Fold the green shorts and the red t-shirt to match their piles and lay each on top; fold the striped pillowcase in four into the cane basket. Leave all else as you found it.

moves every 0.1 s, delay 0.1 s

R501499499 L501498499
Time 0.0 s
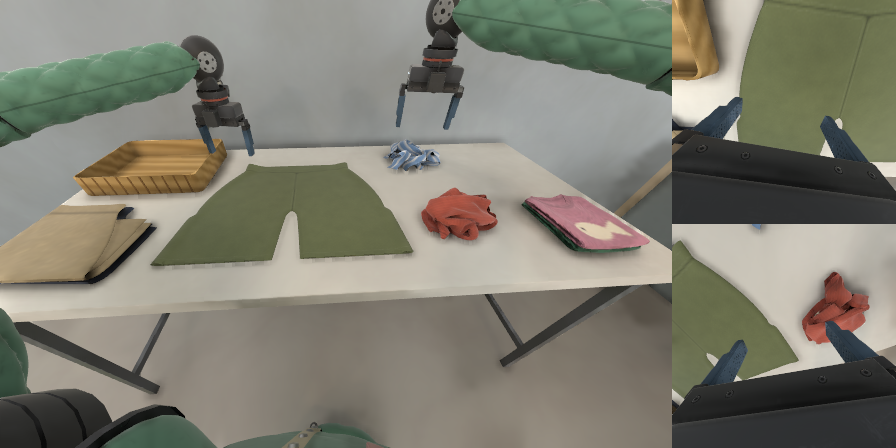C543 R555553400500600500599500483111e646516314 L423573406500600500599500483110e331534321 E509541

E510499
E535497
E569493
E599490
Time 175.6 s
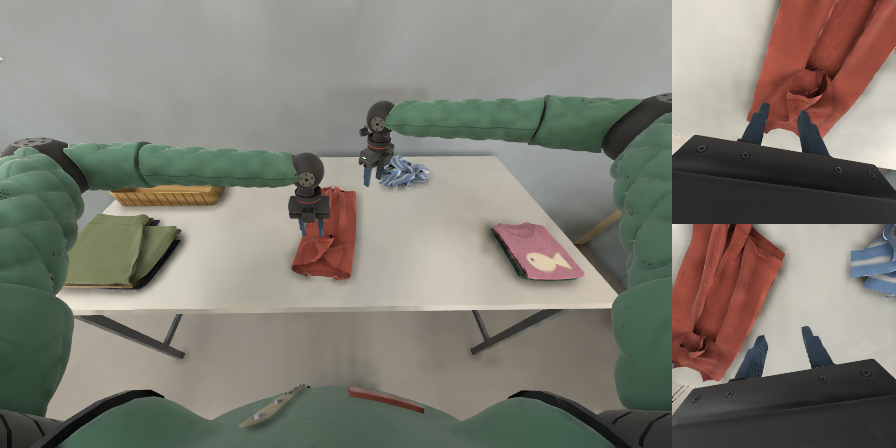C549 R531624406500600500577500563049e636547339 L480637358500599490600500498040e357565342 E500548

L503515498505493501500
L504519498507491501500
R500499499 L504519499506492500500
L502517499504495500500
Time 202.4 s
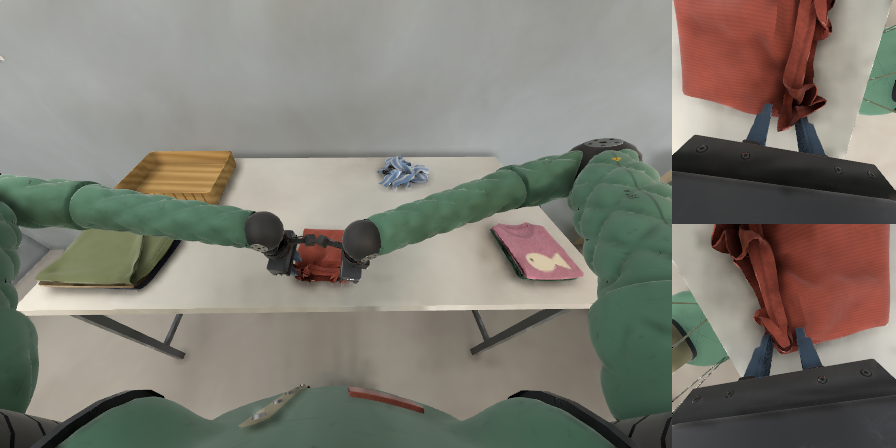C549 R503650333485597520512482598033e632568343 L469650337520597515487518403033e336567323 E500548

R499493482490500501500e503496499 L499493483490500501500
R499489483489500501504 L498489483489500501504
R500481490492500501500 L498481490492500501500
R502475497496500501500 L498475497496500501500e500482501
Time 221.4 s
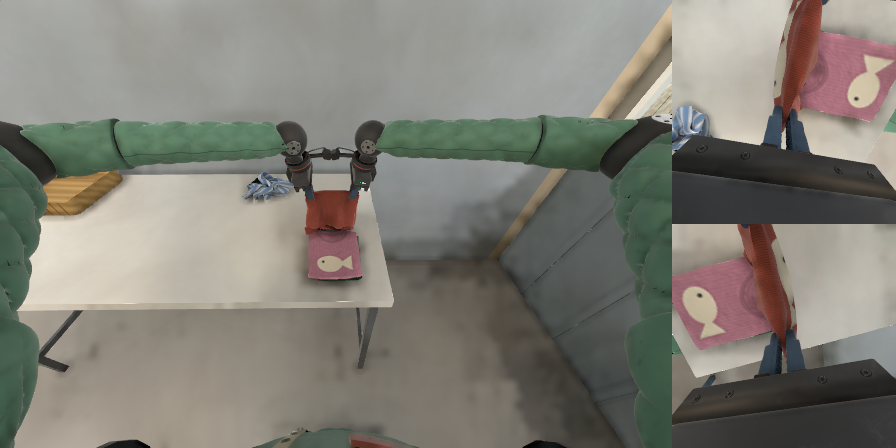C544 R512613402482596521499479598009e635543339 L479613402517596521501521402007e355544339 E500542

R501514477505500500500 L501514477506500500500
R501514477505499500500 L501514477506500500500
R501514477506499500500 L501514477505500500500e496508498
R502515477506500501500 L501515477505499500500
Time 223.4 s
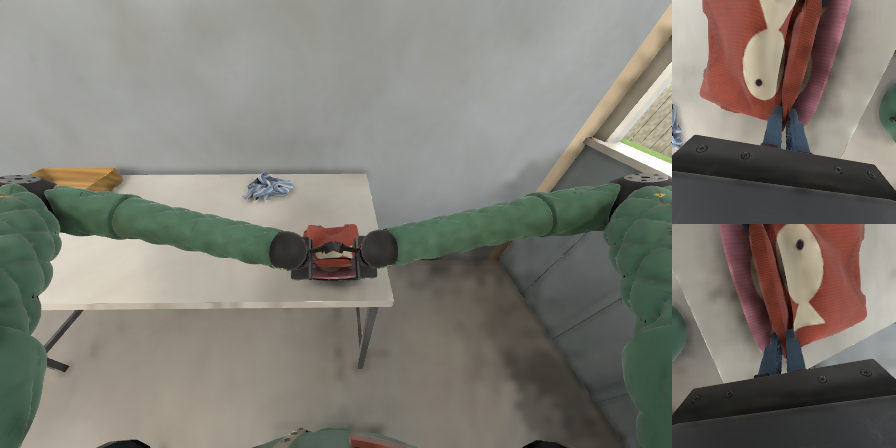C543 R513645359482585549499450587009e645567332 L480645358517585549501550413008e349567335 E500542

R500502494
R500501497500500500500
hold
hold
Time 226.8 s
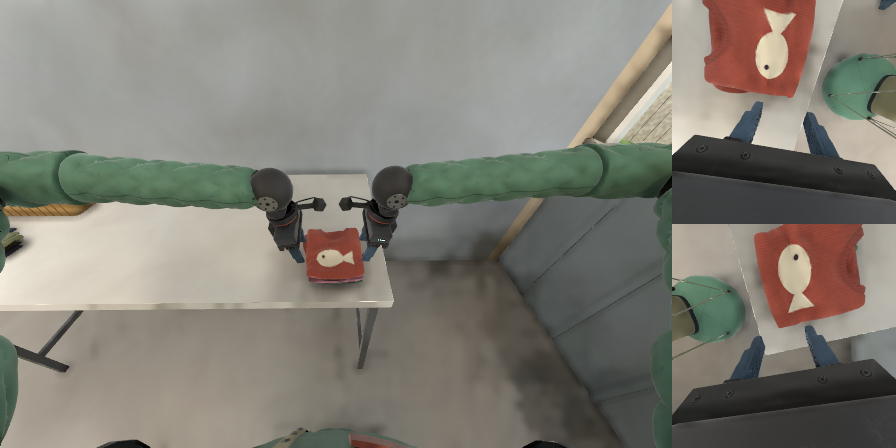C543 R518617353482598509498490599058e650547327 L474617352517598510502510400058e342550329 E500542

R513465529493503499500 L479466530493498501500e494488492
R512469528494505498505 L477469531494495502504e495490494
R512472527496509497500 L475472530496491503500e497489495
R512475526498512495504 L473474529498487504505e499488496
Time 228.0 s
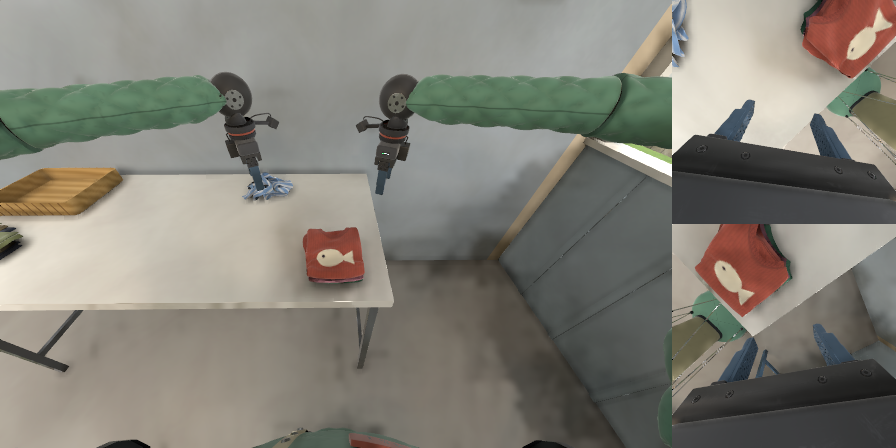C543 R532588385498600500541500591079e646529327 L441588391502600500545499411079e335534319 E500542

R503497504500503499500 L493496507
L498497502
hold
L501499498500499500500
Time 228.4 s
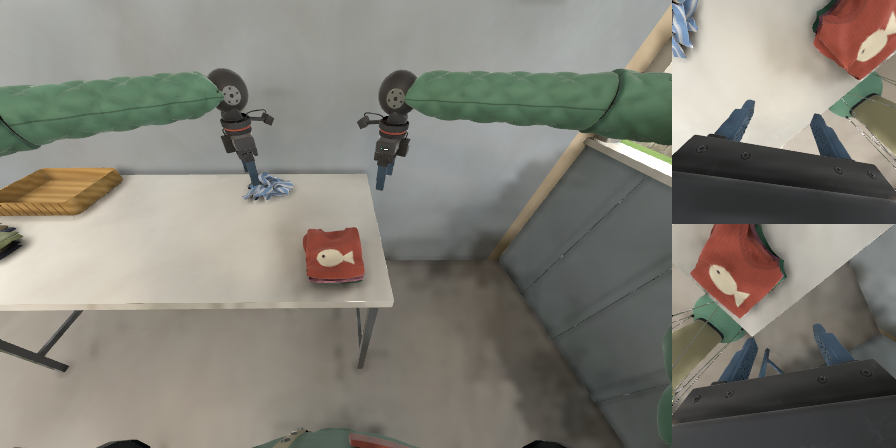C543 R533587387500600500544500590079e645528328 L438587393500600500548500412079e335533319 E500542

hold
L501498499
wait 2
R501499499 L502498499
R502499498 L503498498
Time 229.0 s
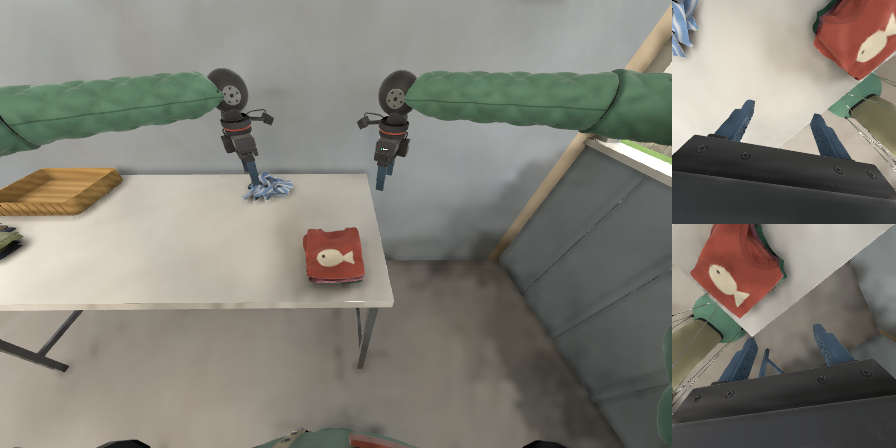C543 R533587387500600500544500590079e645528328 L438587393500600500549500413079e335533319 E500542

L503498498
hold
L501498499
hold
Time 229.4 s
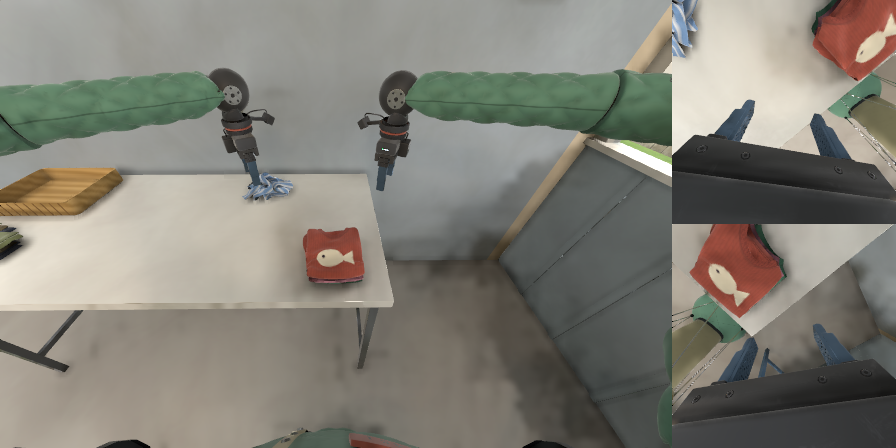C543 R533587386500600500544500590079e645528328 L438587393500600500549500413079e335533319 E500542

hold
B501503500
B502510500
B503517500
B505523500
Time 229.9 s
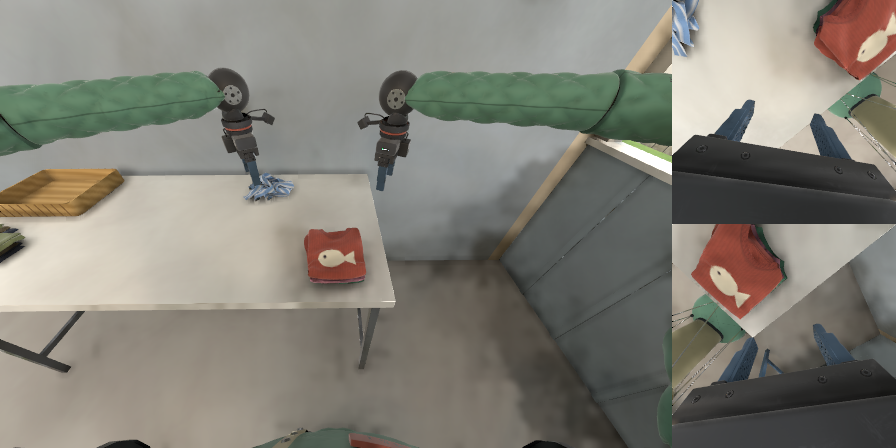C543 R533587387500600500544500590079e645528328 L438587393500600500549500413079e335533319 E500542

R497498499 B507530500
B508536500
B509541500
B510547500
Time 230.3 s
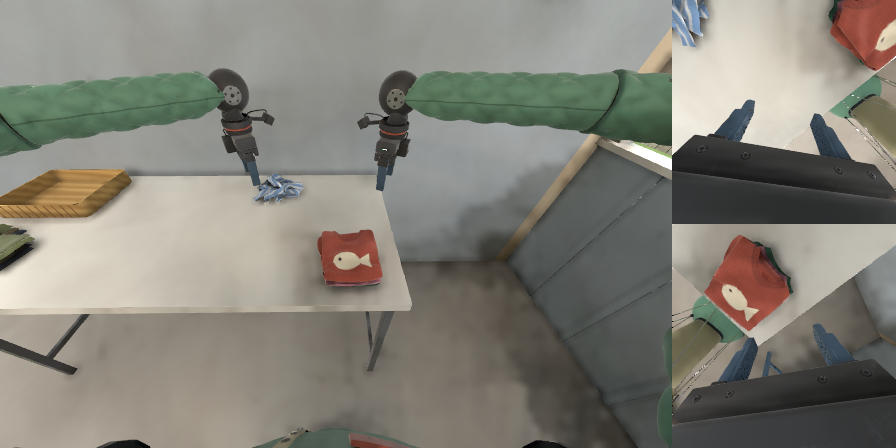C543 R533587387500600500544500590079e647528328 L438587394500600500549500413079e337533319 E500542

B511551500
B512555500
B513560500
B513561501
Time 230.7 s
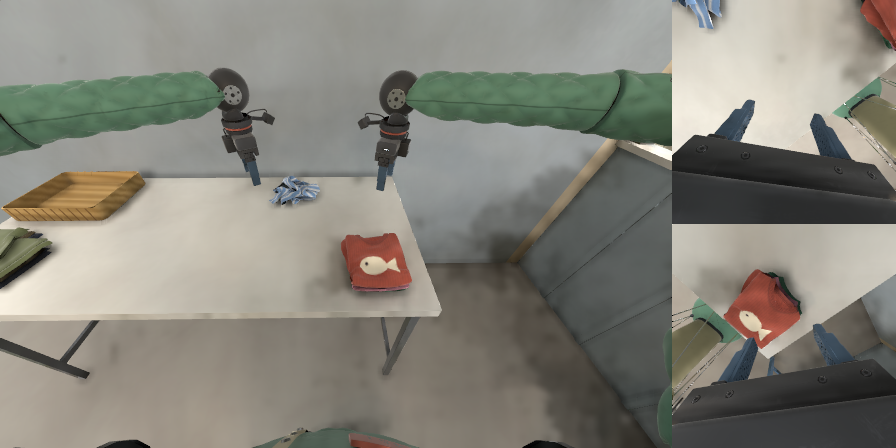C543 R533587387500600500544500590079e648528327 L438587393500600500549500413079e338533319 E500542

B514563501
B514564500
B514565500
B514563501
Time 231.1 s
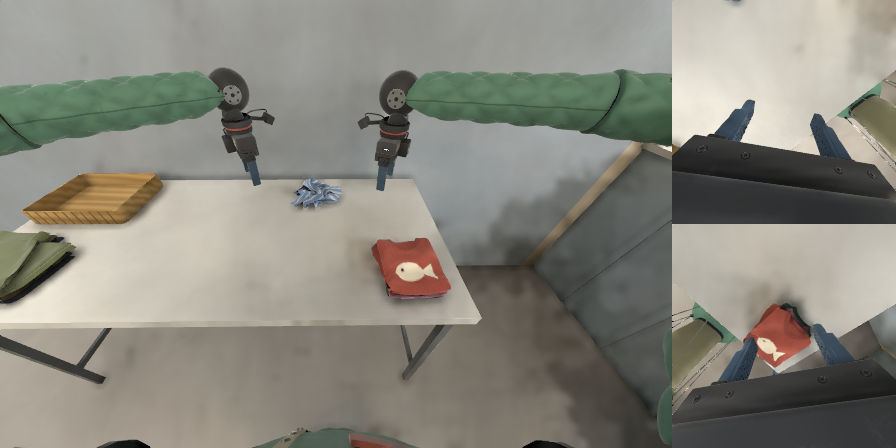C543 R533587387500600500544500590079e649528327 L439587393500600500549500413079e339533318 E500542

B514563501
B513561500
B513558500
B512555500
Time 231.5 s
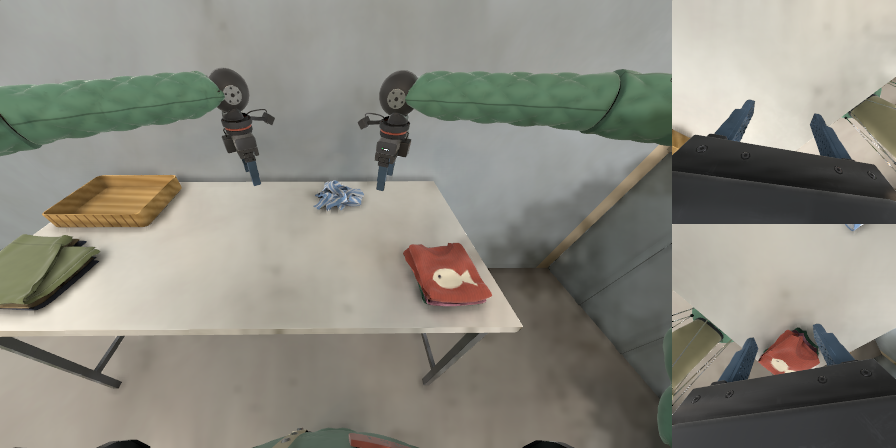C543 R533587386500600500544500590079e649528327 L439587393500600500549500413079e339533318 E500542

B511551500
B510546500
B509541500
B507535500
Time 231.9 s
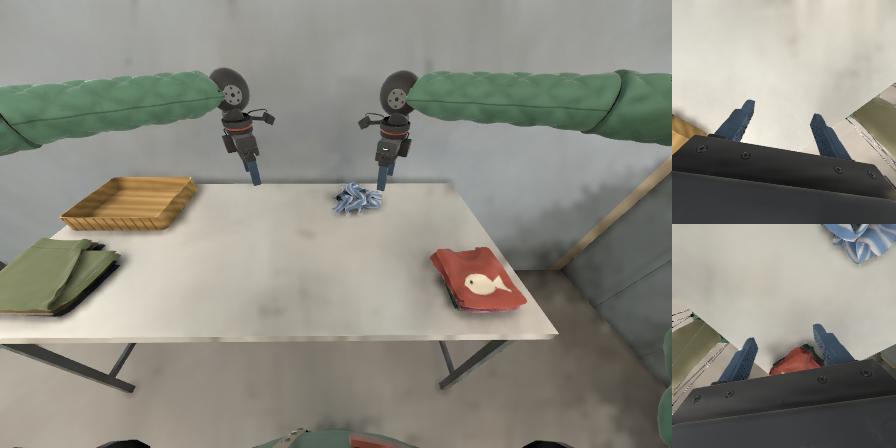C543 R534587386500600500544500590079e649528327 L439587393500600500549500413079e338533319 E500542

B506528500
B505522501
B504516500
B502508500
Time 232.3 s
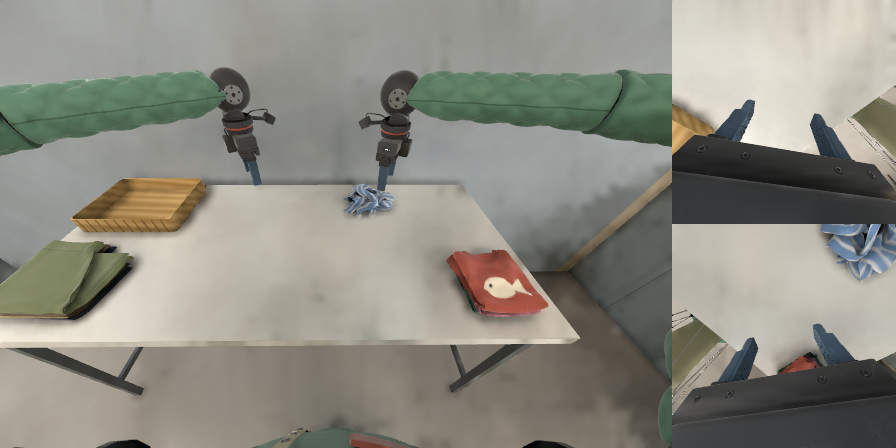C543 R534587386500600500544500590079e648528327 L439587393500600500549500413079e337533319 E500542

hold
hold
hold
hold
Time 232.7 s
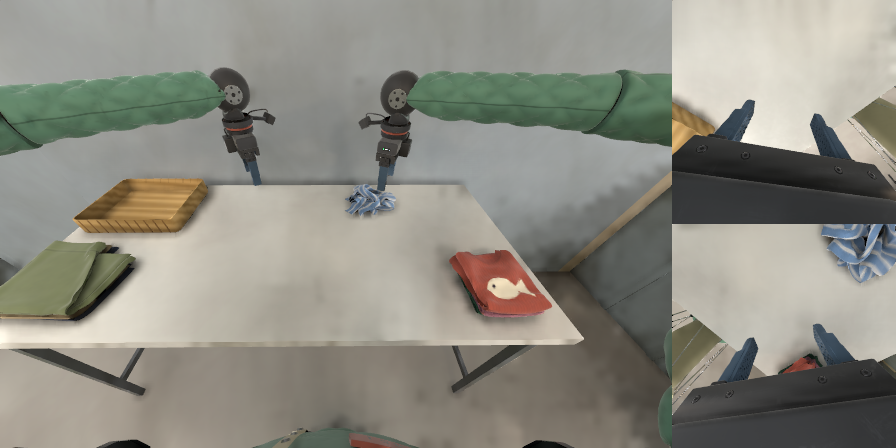C543 R534587386500600500544500590079e646528327 L439587393500600500549500413079e336533320 E500542

hold
hold
hold
hold
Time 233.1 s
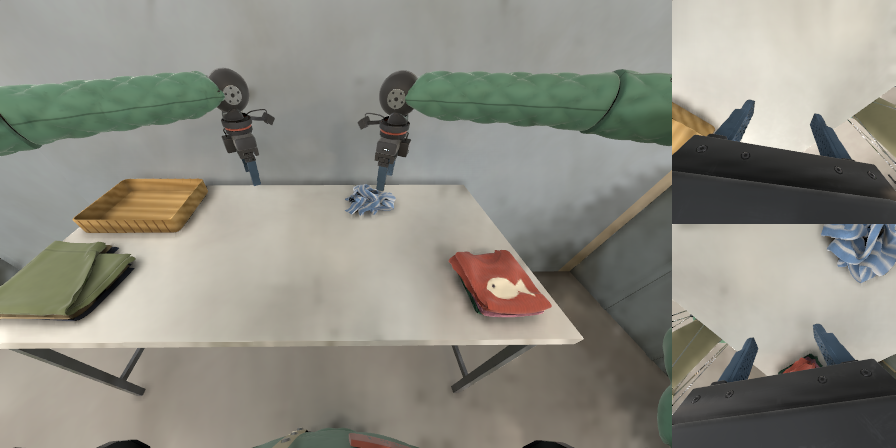C543 R533587387500600500544500590079e646528328 L439587393500600500549500413079e336533319 E500542

hold
R501503505500503500503
R501507512500507500505
R501513520499511500500
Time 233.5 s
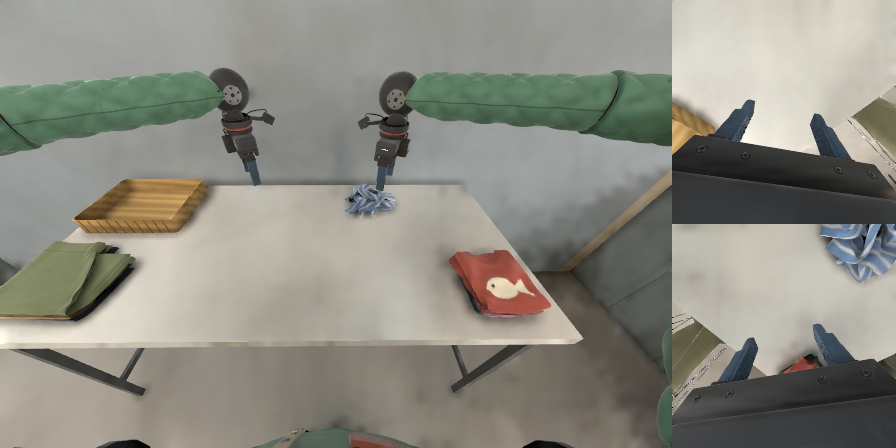C543 R533588388500600500546500589079e645528328 L438587393500600500549500413079e335533320 E500542

R501515525499514499507
R502519529499516499500
R502520531500517499500e482509516
R502520532500518499500e481508516
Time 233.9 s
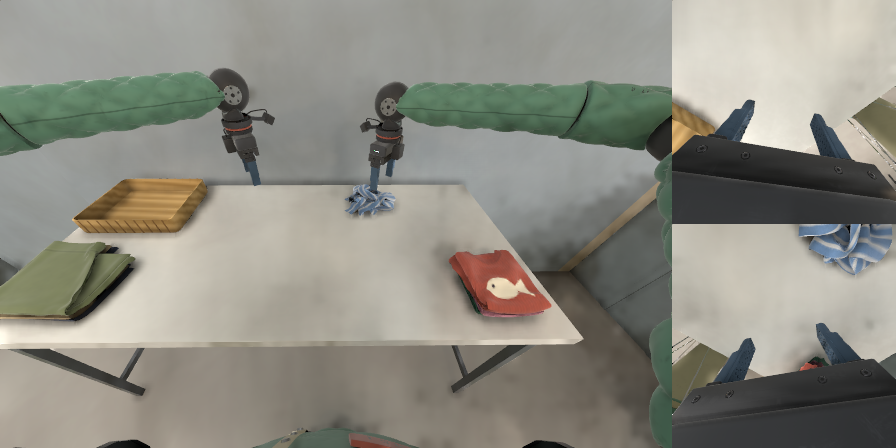C543 R534596399501600498564501577087e641531332 L439587393500600500549500413079e336533319 E500542

R501519532500518499505e481510516
R502520531499517500500e480514517
R502520533499518500503
R502520532500518499500 L501499499
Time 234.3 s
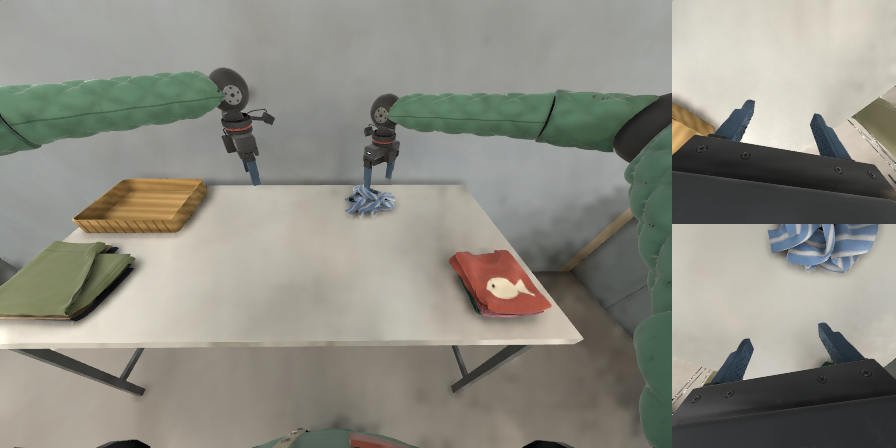C543 R535605413501600496581502558095e635534338 L439587393500600500549500413079e336533319 E500542

R501521532500518499503
R502520532500518499500e475513517
R502519532500517499500
R502518529500516499500
